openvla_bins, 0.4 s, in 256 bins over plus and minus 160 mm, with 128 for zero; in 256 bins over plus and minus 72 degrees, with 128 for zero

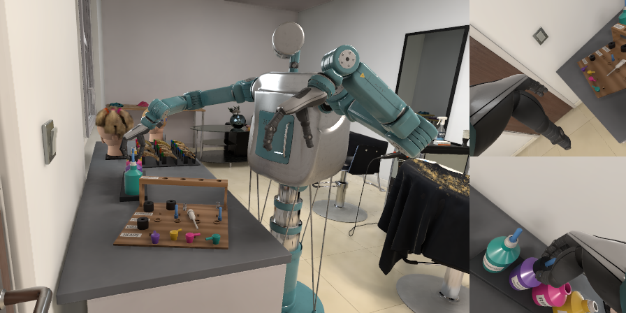R -422 -2 1280, -5 97 24, -96 2 -27, 27, tips 16 26 124, 23 68 125, 7 68 125. L 131 -31 736, -6 97 24, 93 -3 36, 96, tips 15 12 123, 21 -106 124, 4 -106 125. Base. Camera 476, 6 -97 -24

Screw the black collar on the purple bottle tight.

127 128 128 124 208 148 32 128 128 128 128 128 128 128 128 128 128 128 128 128 128 128 255 128 128 128 128 128 128 128 128 128 128 128 128
